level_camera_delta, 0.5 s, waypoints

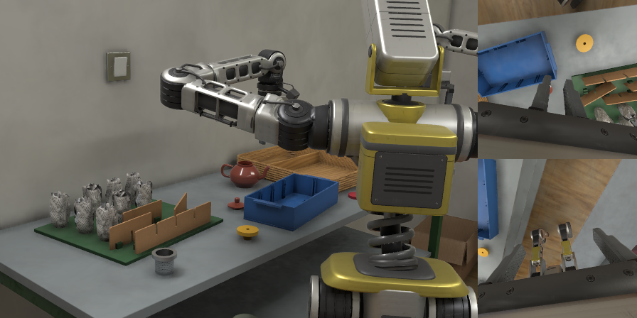R 507 280 1626, 0 100 0, 100 0 -8, 110. L 91 363 1614, 0 100 1, -87 1 -49, 22. Base. Camera 619, 1 25 97, 100 -4 0

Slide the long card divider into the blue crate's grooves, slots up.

R500500500 L430533466500431500500 B500500500
